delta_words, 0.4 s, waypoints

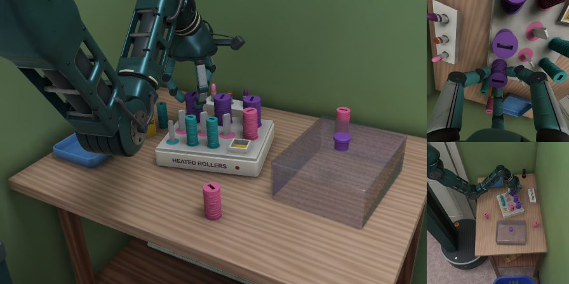R -63 411 936, -3 100 7, -61 3 -79, 33, tips 0 -24 153, 22 13 153, -22 13 152. Camera 1309, -3 49 87, 100 5 0

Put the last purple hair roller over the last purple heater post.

R up 12 open 8t500495500i504502500m496503500
